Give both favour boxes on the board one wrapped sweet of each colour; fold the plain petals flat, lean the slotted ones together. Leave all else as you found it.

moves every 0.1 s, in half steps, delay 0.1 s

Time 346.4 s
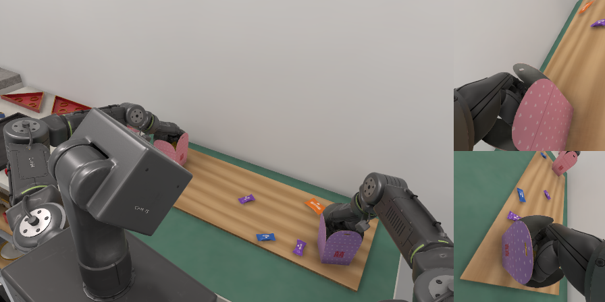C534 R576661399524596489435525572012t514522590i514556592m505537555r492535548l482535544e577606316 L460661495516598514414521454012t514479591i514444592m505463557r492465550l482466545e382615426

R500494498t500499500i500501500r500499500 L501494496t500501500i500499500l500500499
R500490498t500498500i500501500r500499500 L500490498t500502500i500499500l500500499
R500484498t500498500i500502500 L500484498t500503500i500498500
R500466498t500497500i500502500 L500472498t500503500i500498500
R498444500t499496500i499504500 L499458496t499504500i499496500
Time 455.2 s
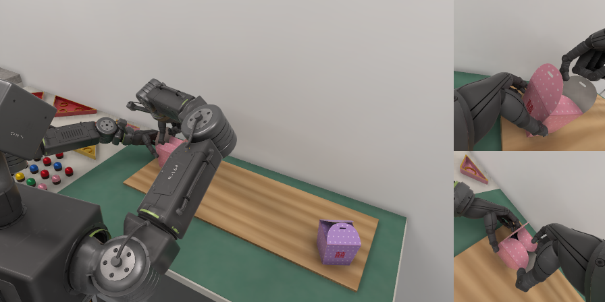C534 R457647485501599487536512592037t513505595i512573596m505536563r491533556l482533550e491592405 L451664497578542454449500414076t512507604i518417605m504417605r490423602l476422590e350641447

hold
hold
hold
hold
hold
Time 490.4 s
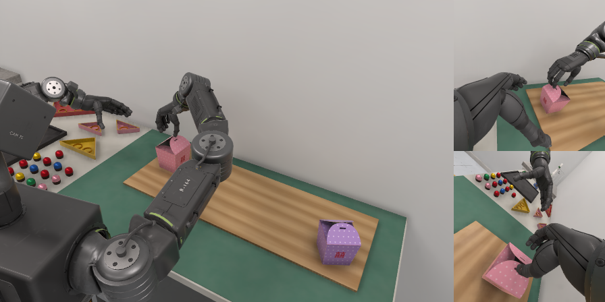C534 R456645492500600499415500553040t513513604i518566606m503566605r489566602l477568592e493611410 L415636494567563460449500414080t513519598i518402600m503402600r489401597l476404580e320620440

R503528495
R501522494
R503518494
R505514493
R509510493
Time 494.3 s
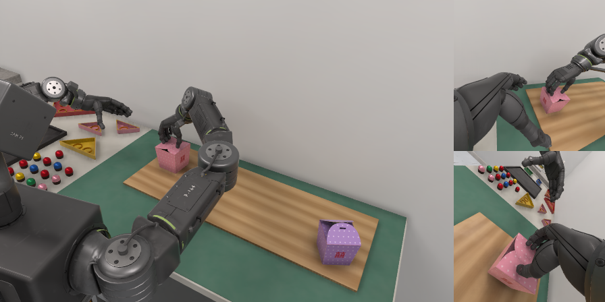C534 R457654491500600500415500553041t513513604i518566605m503566605r489566602l477568592e496616409 L415636494567563460449500414080t513519598i518402600m503402600r489401597l476404580e320620440

R494490501
Ri501500500
Rm500499500
hold
hold
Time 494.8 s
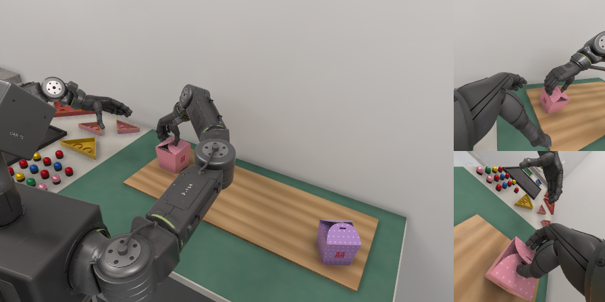C534 R456652492500600500415500553041t513513604i518566605m503566605r489566602l477568592e494615410 L415636494567563460449500414080t513519598i518402600m503402600r489401597l476404580e320620440

hold
hold
hold
R501472496t500495500i500505500m500505500r500505500l500505500
R501444494t500490500i500510500m500511500r500511500l500508500
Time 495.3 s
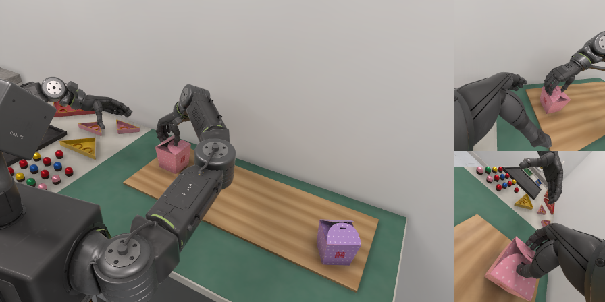C534 R456652492500600500415500553041t513513604i518566605m503565605r489566602l477568592e494615410 L415636494567563460449500414080t513519598i518402600m503402600r489401597l476404580e320620440

R500410484t500484500i500515500m500516500r500516500l500511498e495452495
R498394468t500482500i500517500m500518500r500516500l500512496e506440487
R498392442t500485499i500513499m500515500r500514499l500512494
R497406418i500508499
R498428393
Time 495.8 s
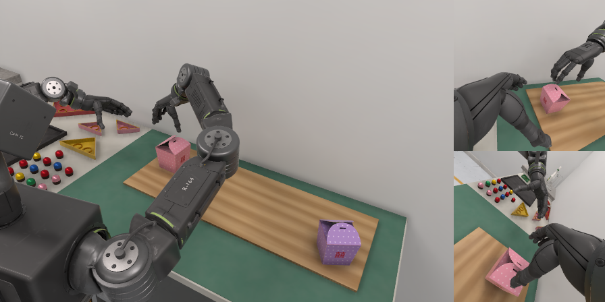C534 R455633486500600500415500553081t512491604i518587605m503588606r489587602l477584588e496606408 L415636495567563460449500414080t513519598i518402600m503402600r489401597l476404580e320620440

R496448383
R495470392e568484438
R496486414e550490451
R497496448
R498500474
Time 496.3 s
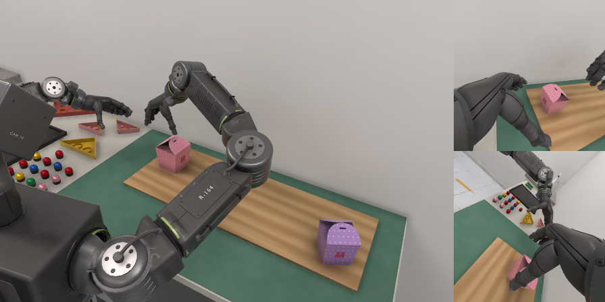C534 R454624465500600501415500553081t512489603i518588605m503590606r489590602l477587586e511600394 L415636494567563460449500414080t513519598i518402600m503402600r489401597l476404580e320620440

hold
hold
hold
hold
hold
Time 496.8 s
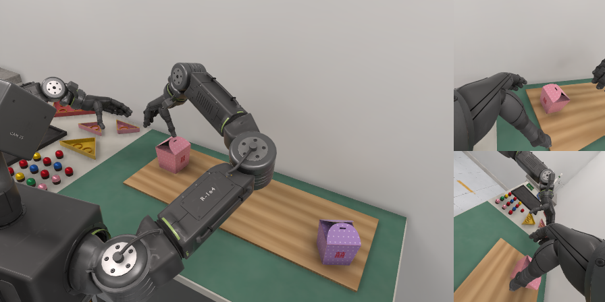C534 R454624464500600500415500553081t512489603i518588605m503590606r489590602l477587586e513600392 L415636494567563460449500414080t513519598i518402600m503402600r489401597l476404580e320620440

hold
hold
hold
hold
hold
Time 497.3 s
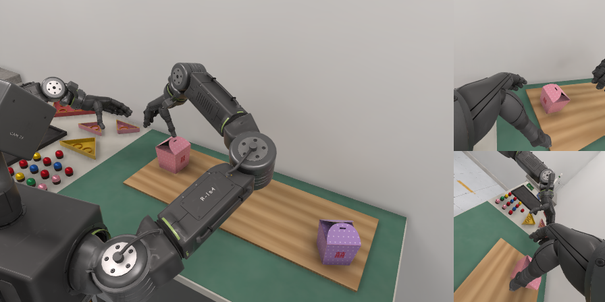C534 R454624464500600500415500553081t512489603i518588605m503590606r489590602l477587586e513600393 L415636494567563460449500414080t513519598i518402600m503402600r489401597l476404580e320620440

done
